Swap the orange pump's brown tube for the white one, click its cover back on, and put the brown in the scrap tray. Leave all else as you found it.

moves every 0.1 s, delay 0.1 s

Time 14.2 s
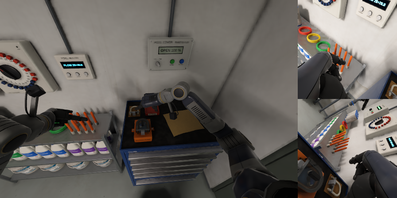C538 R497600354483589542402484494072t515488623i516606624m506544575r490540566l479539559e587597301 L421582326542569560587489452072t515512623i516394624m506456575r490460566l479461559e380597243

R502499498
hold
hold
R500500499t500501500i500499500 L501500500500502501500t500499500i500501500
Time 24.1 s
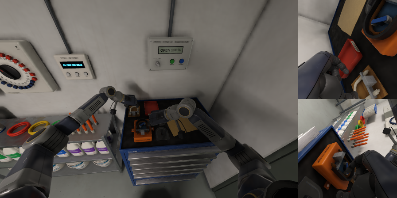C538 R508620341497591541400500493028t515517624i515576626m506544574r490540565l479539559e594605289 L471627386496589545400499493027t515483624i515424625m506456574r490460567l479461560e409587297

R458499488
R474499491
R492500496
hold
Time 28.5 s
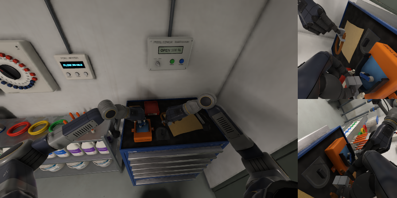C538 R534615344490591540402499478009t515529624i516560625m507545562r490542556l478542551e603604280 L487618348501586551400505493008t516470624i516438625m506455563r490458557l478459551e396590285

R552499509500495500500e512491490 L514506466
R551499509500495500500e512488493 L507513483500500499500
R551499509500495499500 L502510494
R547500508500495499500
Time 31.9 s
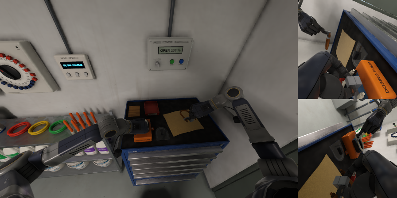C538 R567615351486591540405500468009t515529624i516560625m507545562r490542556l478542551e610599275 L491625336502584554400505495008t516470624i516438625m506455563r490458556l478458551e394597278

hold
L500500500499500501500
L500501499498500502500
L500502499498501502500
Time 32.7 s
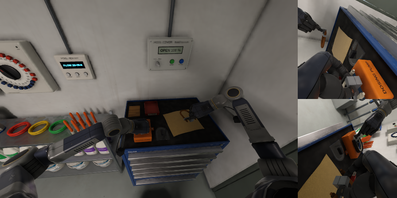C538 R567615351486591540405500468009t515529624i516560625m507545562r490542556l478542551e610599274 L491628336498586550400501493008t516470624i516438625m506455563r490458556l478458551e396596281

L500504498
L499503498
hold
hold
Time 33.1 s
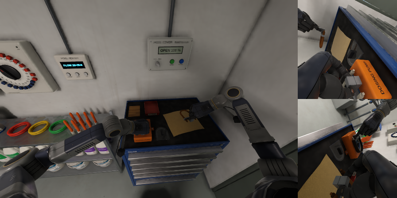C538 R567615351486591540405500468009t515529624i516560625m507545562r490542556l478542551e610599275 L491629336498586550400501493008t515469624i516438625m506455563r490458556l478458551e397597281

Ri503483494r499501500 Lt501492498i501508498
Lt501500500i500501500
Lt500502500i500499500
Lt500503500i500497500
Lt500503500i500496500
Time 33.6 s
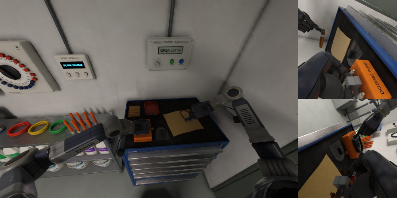C538 R567615351486591540405500468009t515529624i516560626m507545562r490543556l478542551e610599275 L491629336498586550400501493011t515471624i515436626m506455563r490458556l478458551e397597281

Lt500508500i500491500m500500502r500501502l500501501
Lt500507500m500502506r500503503l500500503
Lm500502507r500502506l500501503
Lm500501508r500501504l501502506
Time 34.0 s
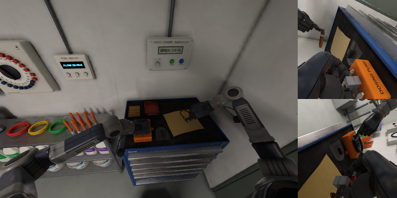C538 R567615351486591540405500468009t515529624i516560626m507545562r490543556l478542551e610599274 L491630336498587550400501493022t515479624i515428625m506456566r490460558l478459553e397597281

Lm500500506r500500503
L500497499r500500502l500500503
L500492499r500500502l500500502
L504483500m500500501r500500502
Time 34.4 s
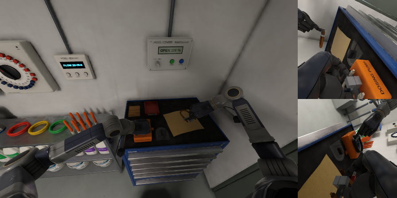C538 R567615351486591540405500468009t515529624i516560626m507545562r490543556l478542551e610599274 L492629336498587550400501493023t515480624i515427626m506457573r490460563l478460558e397597281

L512471502499500500500r500500502e508480522
L524471506498500500500r500500502
L539484511496500500500l501500501
R500499499 L548496513495500500500
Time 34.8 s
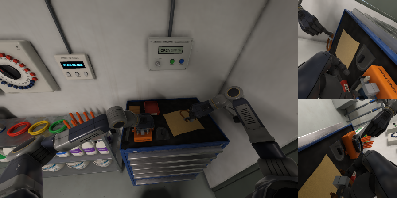C538 R567615351486591540405500468009t515529624i516560626m507545562r490543556l478542551e610598275 L499619339498588548400501493023t515480624i515427626m506457574r490460565l478461559e401590289

L550500513495500500500e545490531
L544507511497500500500
L533520508498500500500
L520532504
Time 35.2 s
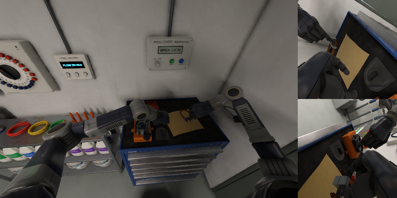C538 R567615350486591540405500468009t515529624i516560626m507545562r490543556l478542551e610598274 L519621344497591542400500493023t515480624i515427626m506457574r490460566l479461560e419586302

L507539501500500499500
L500532499500500499500
L498516499e499506497
hold
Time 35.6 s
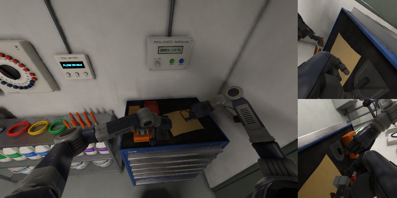C538 R567615350486591540405500468009t515529624i516560626m507545562r490543556l478542551e610598274 L523635345497591540400500493023t515480624i515427626m506457574r490460566l479461560e425593301

hold
hold
hold
hold
L498499498
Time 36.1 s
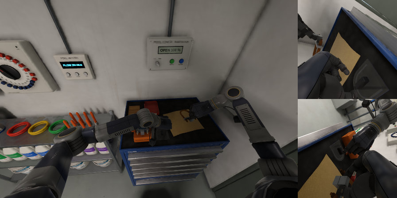C538 R567615350486591540405500468009t515529624i516560626m507545562r490543556l478542551e610598274 L523635345497591541400500493023t515480624i515427626m506457574r490460566l479461560e425593301

hold
hold
hold
L499507499t500496500i500505500
L498514499
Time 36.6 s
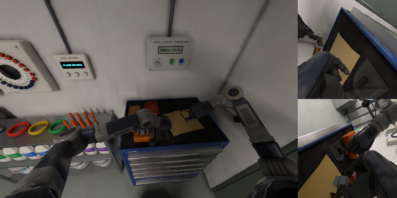C538 R567615350486591540405500468009t515529624i516560626m507545562r490543556l478542551e610598274 L523635345497591541400500493023t515480624i515427626m506457574r490460566l479461560e424593301

L498515499t500496500i500505500
L499512499t500497501i500505500
L499511499t500497500i500505500
L499509499t500496500i500505500
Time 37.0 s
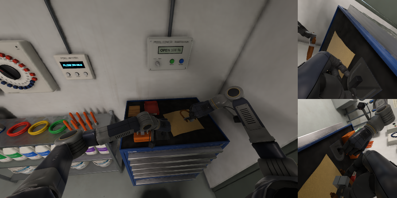C538 R567615350486591540405500468009t515529624i516560626m507545562r490543556l478542551e610598274 L523641345497591541400500493016t515475624i516432626m506457574r490460566l479461560e425596300

L499505499t500495500i500506500
Li500506500
Lt500496500i501506500
Lt500495500i501506500
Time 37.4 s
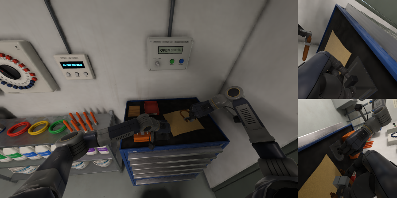C538 R567615350486591540405500468009t515529624i516560626m507545562r490543556l478542551e610598274 L523644345497591541400500493007t515470625i516439626m506457574r490460566l479461560e425598299

Lt500495500i501506500
Lt500498499i500504499
Lt500492497i501509496m500500498r500499499l500500499
Lt501486495i502514494m500500497r500500497l500500497
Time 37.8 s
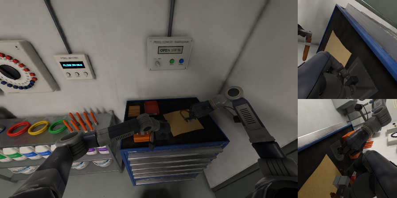C538 R567615350486591540405500468009t515529624i516560626m507545562r490543556l478542551e610598275 L523643345497591541400500493004t515469625i516443627m506457574r490460566l479461560e425598299

L499496498t502483495i503515494m500500497
L499478498i503515494m500500497r500500497
L499459499m500500497r500500497l501499498e499479510
L497451499m500500497l501499498e498473511
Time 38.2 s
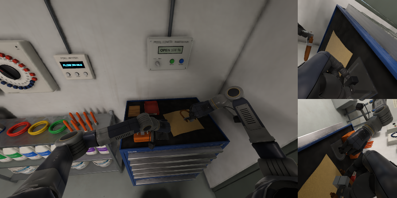C538 R567615350486591540405500468009t515529624i516560626m507545562r490543556l478542551e610598274 L523640345497591541400500493002t515467624i517444626m506456571r490460563l479460557e424596300

L491453500500500501500m500500497r500500497l501499498e495476508
L476466503499500501500m500500497l500500498e485483501
L462481506498500502500m500500497r500499497l500500498
L453491508498500503500
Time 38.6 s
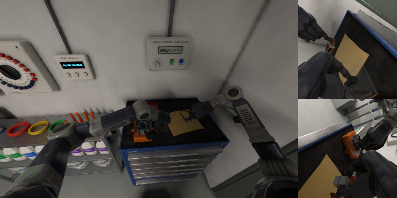C538 R567615350486591540405500468009t515529624i516560626m507545562r490543556l478542551e610599274 L518622346496591540400499493002t515467624i517444626m506456567r490460560l479459554e420587303

L451497509498500503500m500500497r500499498l500499498
L452501508e473500484
L458503507499501502500
L473509504499501502500m500499499r499499499l500499499
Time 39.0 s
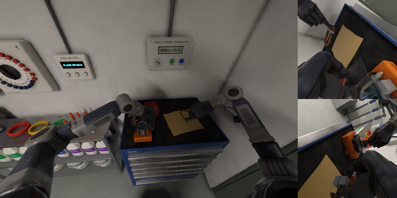C538 R567615350486591540405500468009t515529624i516560626m507545562r490543556l478542551e610598274 L498620350493592538400496493002t515467624i517444626m506456564r490459557l478459552e408586296

L489514501
L498511499
Rt503518494 Lt503484495r500498499
hold
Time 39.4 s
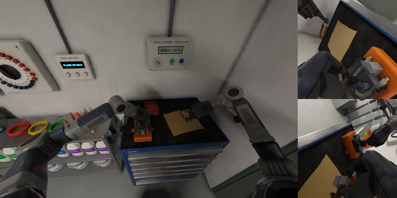C538 R567615350486591540405500468009t515529624i516560626m507545562r490543556l478542551e610598274 L491624351492592537400494494003t515467624i517444626m506455563r490458556l478458551e405589293

hold
L498501499500495498500
L498503499501492496500
Rt501517495 L499504499501494497500
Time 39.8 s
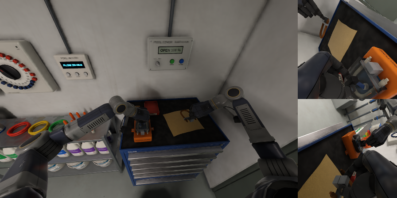C538 R567615350486591540405500468008t517529624i516561626m507545562r490543556l478542551e610598274 L491625351492593537401495491003t516467624i517444626m506455563r490457556l478458551e404589292

L499504499
L501502500
L502501502501499499500
L500501501502499498500
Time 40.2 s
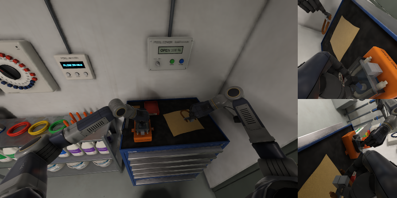C538 R567615350486591540405500468008t516529624i516561626m507545562r490543556l478542551e610598274 L491626351492592537401498486003t516467624i517444626m506455563r490457556l478458551e404591291

L498501498503500496500
L498503498503501496500
L498505498502501497500
L498508498
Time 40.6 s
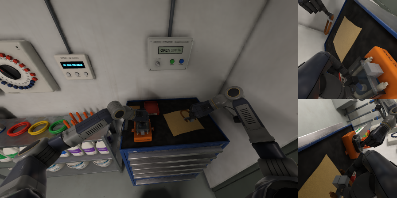C538 R567615351486591540405500468009t516529624i516561626m507545562r490543556l478542551e610598275 L491627352497591540401503486003t516468624i517444625m506455563r490457556l478458551e403594289

L498512499500501500500
L499512499
L499511500t502485495i502516494
L499507500e500498501
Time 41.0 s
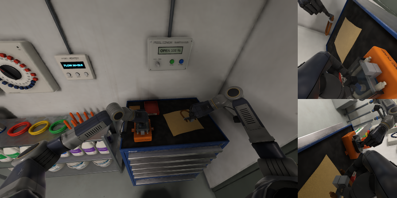C538 R567615351486591540405500468009t516529624i516561626m507545562r490543556l478542551e610599276 L491627352498591542401505487002t514467624i517444625m506455563r490457556l478458551e402596288

L499502500
L499498500
L499496500
Rt500517495 L499496499
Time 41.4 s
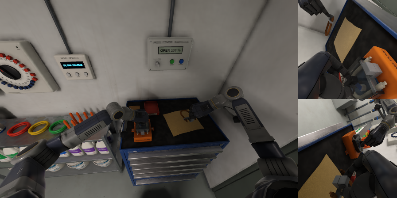C538 R567615351486591539405500468009t516529624i516561626m507545562r490543556l478542551e610599275 L491627352498591541401504487003t515467624i517444626m506455563r490457556l478458551e402594288

L499496499
hold
hold
R481499511501502500500 L499496499t500492498i501508497
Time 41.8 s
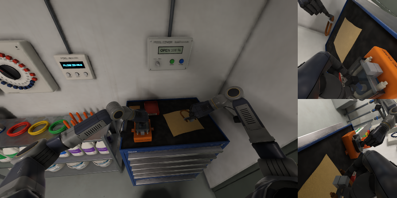C538 R567615350486591540405500468009t515529624i516561626m507545562r490543556l478542551e610598274 L491627351498591541401504487003t516467624i517444626m506455563r490457556l478458551e402594288

R464499523501504500500e489495524 L499495499t499500500i499500500
R456499528500505500500e486492529 L499494499t500501500i500498500
R457499529500505500500 L499494498t500502500i500497500
R457499528501505500500 L499495497t500503500i500497500
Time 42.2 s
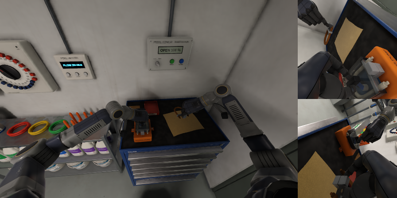C538 R555615359488591540404500472009t515529624i516561626m507545562r490543556l478542551e606597282 L491625352498591541401504487005t516469625i517442626m506455563r490457556l478458551e402594288

R458499528501505500500 L499492497t499507500i499490500m500500502r500501502l500501501
R458499528501505500500 L497477497t499512500i498485500m500501506r500504504l501502505
R457498529501506500500e475488528 L493464495t499509500m500500507r500501505l500501503
R457498529501506500500e473487527 L480467488m500500506r500501503l501502505
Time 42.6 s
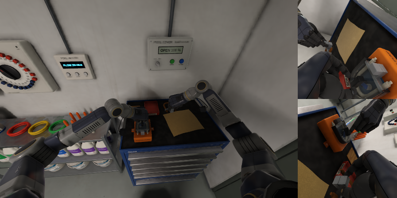C538 R537615372491591541402500479009t515529624i516561626m507545562r490543556l478542551e597594295 L490620351498591541401504487016t515476625i516433626m506456565r490458558l478459553e401591289

R457499528501505500500e470487525 L467478481m500500506r500499504l500501504
R457499527502505500500 L459486478
R458500527502505500500 L457489477r500499503e473500467
R463508525501505500500 L458490477r500500502l501500501
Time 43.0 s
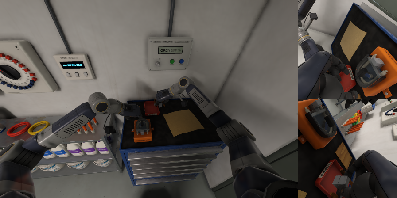C538 R519615385494591542401500487009t515529624i516561626m507545562r490543556l478542551e584588306 L478609345498591542401504487025t515481625i515425626m507456573r490459563l478461558e393588281

R471519520501504500500 L459490477
R484530511 L459491477r500501501
R495535503501501501500 L459491477r500501501l500500501
R501524500 L460490477e487502464
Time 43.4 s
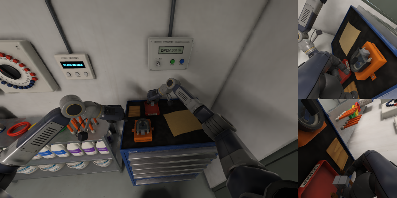C538 R507623394497590543400500492009t515529624i516561626m507545562r490543556l478542551e572587311 L460605335499591542401505487025t515481625i515425626m507456574r490459565l479461559e384590265

L463491479r500501501e489500466
R501499498 L476494487
L492498494
L500500499
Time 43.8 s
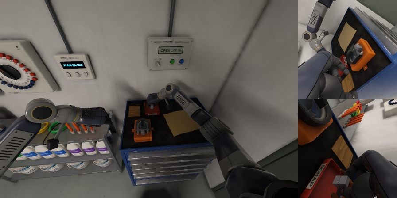C538 R507629394496590543400499493009t515529624i516561626m507545562r490543556l478542551e571591311 L445601328499591542401505487025t515481625i515425626m507456574r490460566l479461560e379591252

hold
hold
hold
L501499498
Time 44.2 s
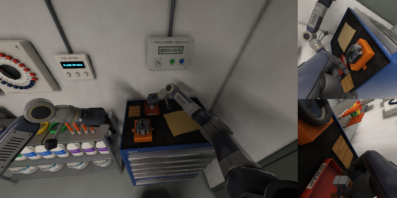C538 R507629394496590543400499493009t515529624i516561626m507545562r490543556l478542551e571591310 L445602327498591541401504487025t515481625i515425626m507456574r490460566l479461560e379591251

R502498498 L502499498
hold
R502499498
hold
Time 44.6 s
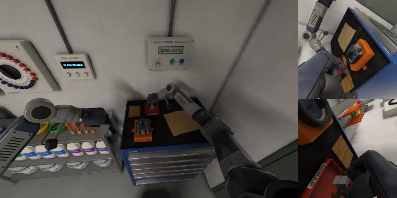C538 R507629394496590543400499493009t515529624i516561626m507545562r490543556l478542551e572591310 L445601327498591541401504487025t515481625i515425626m507456574r490460566l479461560e379591252

L501500499
R501504499
R502515500501500501500
R503522500501499502500
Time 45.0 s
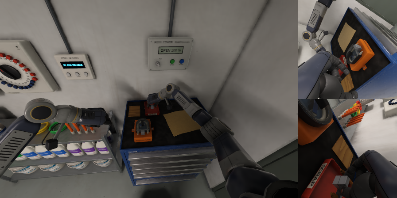C538 R507630394496590543400499493009t515529624i516561626m507545562r490543556l478542551e572591310 L445602327498591541401504487025t515481625i515425626m507456574r490460566l479461560e379591252

R502521500e497507498
R501516499 L501499499
R501511498
R500506498
